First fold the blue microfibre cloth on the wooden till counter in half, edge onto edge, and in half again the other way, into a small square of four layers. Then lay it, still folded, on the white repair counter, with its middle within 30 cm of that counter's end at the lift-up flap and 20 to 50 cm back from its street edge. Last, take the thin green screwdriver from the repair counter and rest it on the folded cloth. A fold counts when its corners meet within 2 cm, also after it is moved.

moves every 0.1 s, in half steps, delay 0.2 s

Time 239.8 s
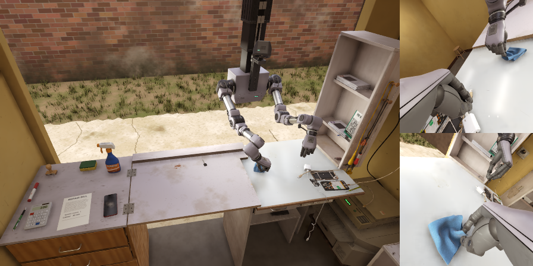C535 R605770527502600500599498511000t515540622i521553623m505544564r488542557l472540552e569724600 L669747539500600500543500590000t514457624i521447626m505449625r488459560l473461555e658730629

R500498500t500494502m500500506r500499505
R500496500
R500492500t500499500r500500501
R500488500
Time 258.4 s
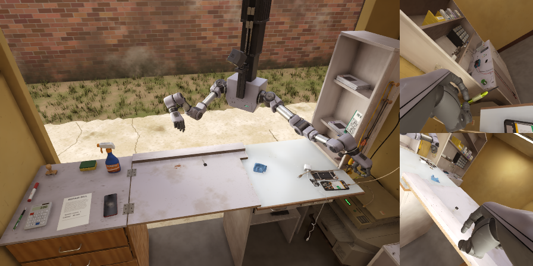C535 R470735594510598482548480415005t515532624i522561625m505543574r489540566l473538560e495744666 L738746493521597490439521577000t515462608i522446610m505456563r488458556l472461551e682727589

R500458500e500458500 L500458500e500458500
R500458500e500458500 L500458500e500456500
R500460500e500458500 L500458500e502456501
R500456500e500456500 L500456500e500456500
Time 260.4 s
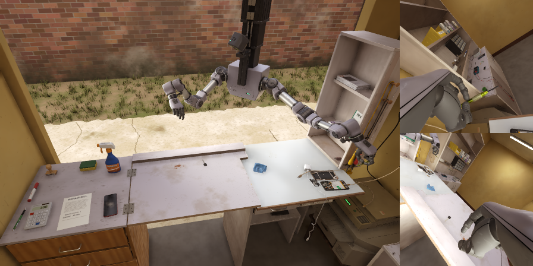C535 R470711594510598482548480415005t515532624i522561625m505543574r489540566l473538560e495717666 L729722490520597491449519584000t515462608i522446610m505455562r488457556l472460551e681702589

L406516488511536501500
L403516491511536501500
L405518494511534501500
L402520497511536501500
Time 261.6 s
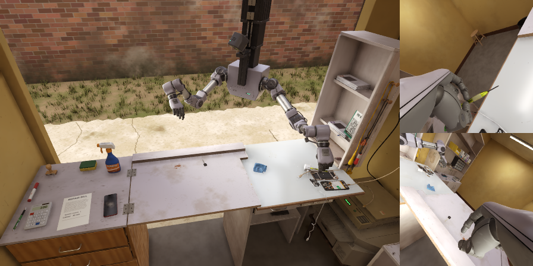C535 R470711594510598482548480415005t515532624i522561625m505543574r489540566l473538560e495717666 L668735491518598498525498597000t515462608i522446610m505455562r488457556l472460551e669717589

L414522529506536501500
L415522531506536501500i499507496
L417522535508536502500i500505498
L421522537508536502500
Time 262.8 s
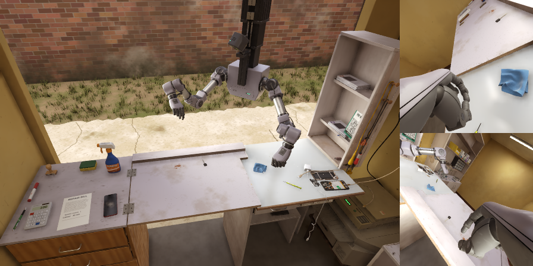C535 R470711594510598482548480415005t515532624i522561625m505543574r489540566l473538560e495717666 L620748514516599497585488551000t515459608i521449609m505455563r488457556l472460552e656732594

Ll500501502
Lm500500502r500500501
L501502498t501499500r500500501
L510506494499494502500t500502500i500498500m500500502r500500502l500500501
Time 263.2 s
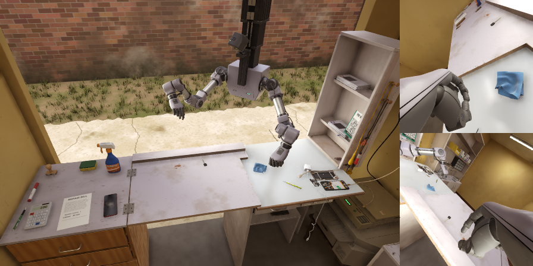C535 R470711594510598482548480415005t515532624i522561625m505543574r489540566l473538560e495717666 L619748514515599497585488551000t515459607i521449609m505456567r488459559l473461554e656733594

L520510488498486504500t501507501i501493501m500500504r500501504l500501503
L533518481497476505500t500510501i501489501m500500506r500501505l500501505
L540524476498468508500r500501505
L545528472498466508500m500500503
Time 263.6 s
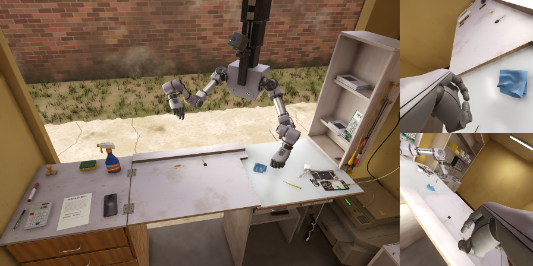C535 R470711594510598482548480415005t515532624i522561625m505543574r489540566l473538560e495717666 L622750512514599497582490556000t516463608i522444609m505456570r489459563l473462556e658733595

L546530470497464510500t500502500i500498500r500500501
L547528471495464509500
L546528473495464509500
L547528471495464509500
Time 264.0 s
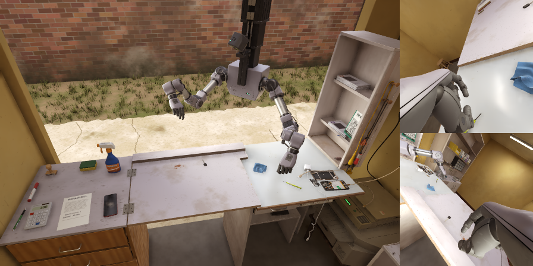C535 R470711594510598482548480415005t515532624i522561625m505543574r489540566l473538560e495717666 L631756506508600499566496575008t515470608i522437610m505456574r489460566l473462560e664733597

L546530470497464510500
L545528472498466508500
L543526475496468507500
L534520480497474505500
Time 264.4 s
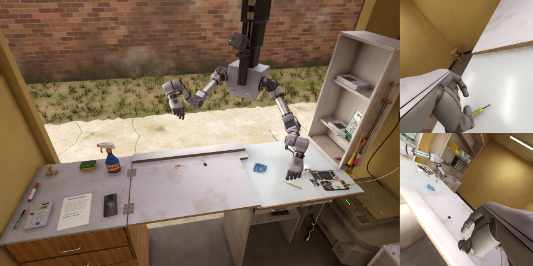C535 R470711594510598482548480415005t515532624i522561625m505543574r489540566l473538560e495717666 L640762500502600498545501589008t515470608i522437610m505456574r489460566l473462560e669733599

L524514486498480504500
L511506492
hold
hold
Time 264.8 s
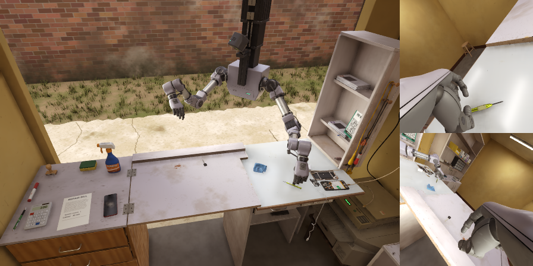C535 R470711594510598482548480415005t515532624i522561625m505543574r489540566l473538560e495717666 L647766496499600497528504596008t515470608i522437610m505456574r489460566l473462560e670733600

hold
L501516498
L501534498
L500538500
L500530500
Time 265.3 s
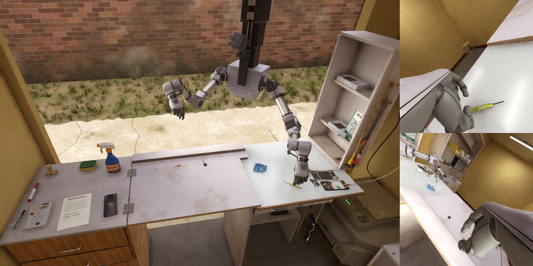C535 R470711594510598482548480415005t515532624i522561625m505543574r489540566l473538560e495717666 L647767496499600496528504596008t515470608i522437610m505456574r489460566l473462560e669734600

L500522500
L500520500
L500518500
L500516500
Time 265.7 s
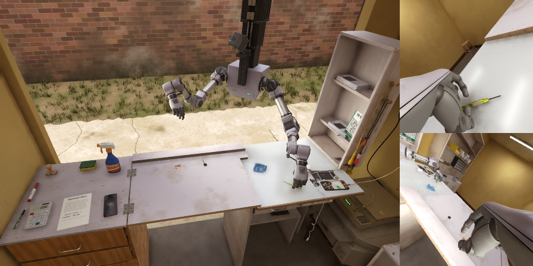C535 R470711594510598482548480415005t515532624i522561625m505543574r489540566l473538560e495717666 L647773496499600496529504596008t515470608i522437610m505456574r489460566l473462560e668735601

L500510500
hold
hold
Lt500496501i500503500
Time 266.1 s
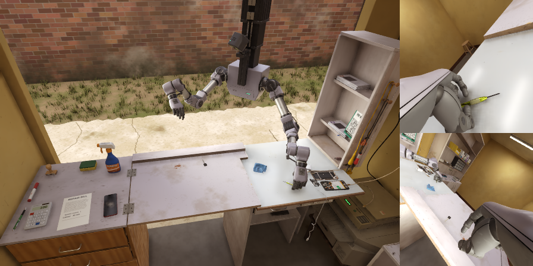C535 R470711593510598482548480415005t515532624i522561625m505543574r489540566l473538560e495717666 L647775496499600496529504596008t516470607i522437609m505456574r489460566l473462560e667736601

Lt500495501i500505500
hold
Li500505500
Li500505500
Lt500499501
Lt500498501i500504500
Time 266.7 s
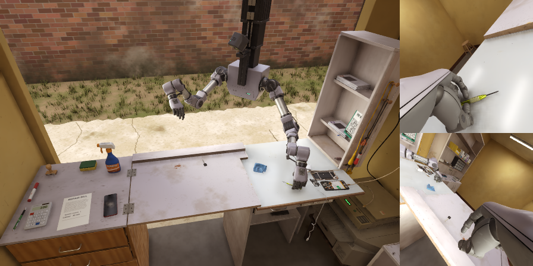C535 R470711593510598482548480415005t515532624i522561625m505543574r489540566l473538560e495717666 L647775496499600496529504596001t516465607i522443609m505456574r489460566l473462560e667736601

Lt500497501i500504500
Lt500501500i500501499
Lt500498499i500502498m500500498r500500498l500500499
Lt501496498i500504497m500500497r500500497l500500497
Lm500500497r500500497
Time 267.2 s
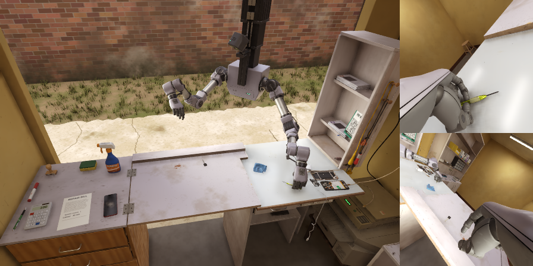C535 R470711593510598482548480415005t515532624i522561625m505543574r489540566l473538560e495717666 L647775496499600496529504596000t516464607i521447609m505456574r489460566l473462560e667736601

Lm500500497r500500497
Lm500500497r500500497l500500498
Lm500500497r500500497l500500498
Lm500500497r500500497l500500498
Lm500500497r500499497l500500498
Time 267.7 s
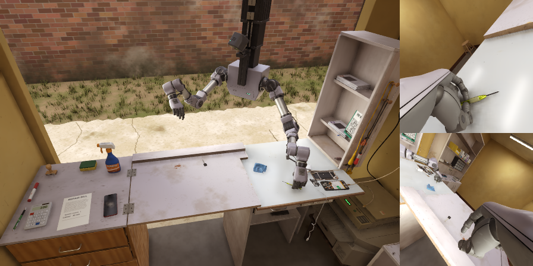C535 R470711593510598482548480415005t515532624i522561625m505543574r489540566l473538560e495717666 L647776496499600496529504596000t516464607i521448608m505456570r489460562l473462556e667736601

hold
L499502502m500500497r500499498l500499498
L499496502
L499490502
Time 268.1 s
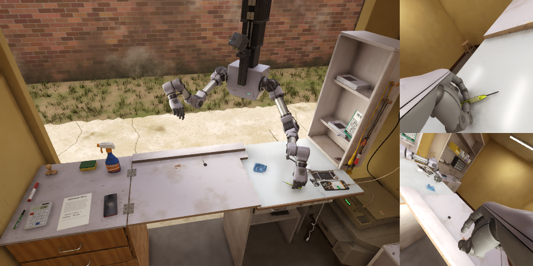C535 R470711593510598482548480415005t515532624i522561625m505543574r489540566l473538560e495717666 L647776496499600496529504596000t516464606i521448608m505456566r488459558l473462554e667736601

L499484502t501495499i500505498m500499498r500499499l500499499
L499482502
L499482502
L497480501r500499499l500499499
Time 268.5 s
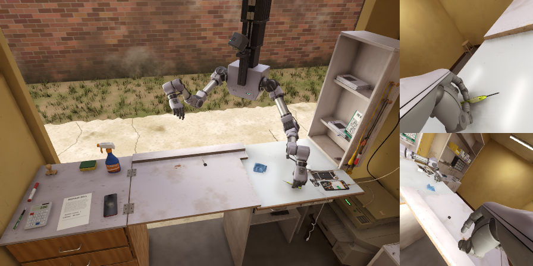C535 R470711594510598482548480415005t515532624i522561625m505543574r489540566l473538560e495717666 L647773496499600496528504596000t516463607i521448609m505455563r488458556l473461552e668736601

L496472503
L493464505
L493462508
L494472506
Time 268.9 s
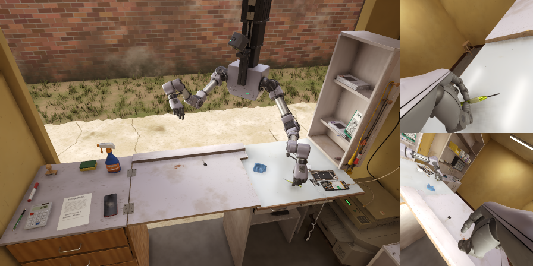C535 R470711594510598482548480415005t515532624i522561625m505543574r489540566l473538560e495717666 L646769497499600496529504596000t516463608i521448609m505455563r488457555l472460551e669735601

hold
L497496501
hold
hold
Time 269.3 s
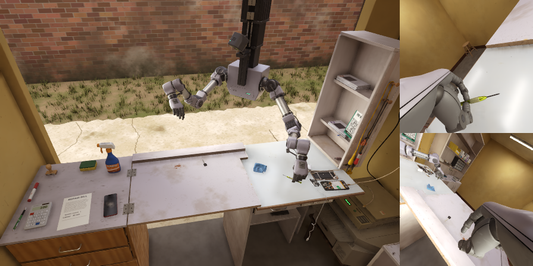C535 R470711594510598482548480415005t515532624i522561625m505543574r489540566l473538560e495717666 L645764498499600496528504596000t516463608i521448609m505455563r488457555l472460551e670734600

L489500508500506500500
L476500519501516498500
L461502531503526499500
L452500538504532497500
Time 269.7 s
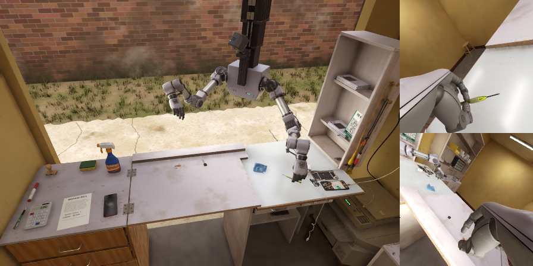C535 R470711594510598482548480415005t515532624i522561625m505543574r489540566l473538560e495717666 L644763498499600496530504595000t516463608i521448609m505455563r488457555l472460551e670734601

L446500541504534497500
L442500544504536497500
L443500542504536497500
L442500544504538497500
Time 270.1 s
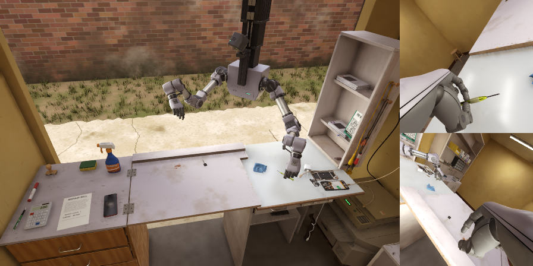C535 R470711594510598482548480415005t515532624i522561625m505543574r489540566l473538560e495717666 L634764507501600498551501586000t516463608i521448609m505455563r488457555l472460551e671736603

L442500544505536498500
L442500544505538498500
L443500542505536498500
L442500544504538497500
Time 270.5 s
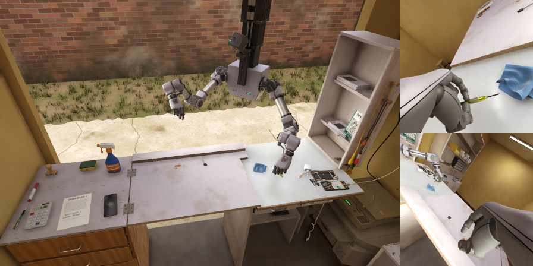C535 R470711594510598482548480415005t515532624i522561625m505543574r489540566l473538560e495717666 L623764515502600500570498571000t516463608i521448609m505455563r488457555l472460551e668738603

L442500544504536497500
L442500544504536497500
L443500542505536498500
L449500540505534498500
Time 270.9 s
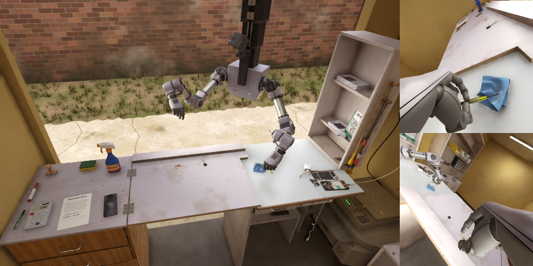C535 R470711594510598482548480415005t515532624i522561625m505543574r489540566l473538560e495717666 L610764525505600502588495548000t516463608i521448609m505455563r488457555l472460551e659742603

L461500531504526497500
L470500522501518498500
L484500512500510500500
L495500504502504501500
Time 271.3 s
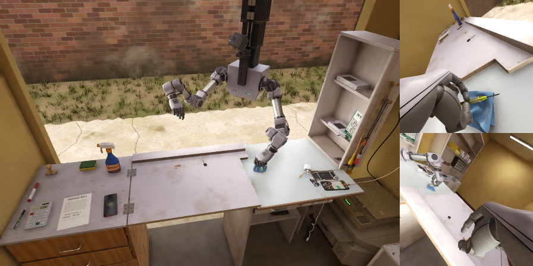C535 R470711594510598482548480415005t515532624i522561625m505543574r489540566l473538560e495717666 L601764532507600503595492529000t516463608i521448609m505455563r488457555l472460551e652744603

hold
hold
L499516497
L501530498t501494498
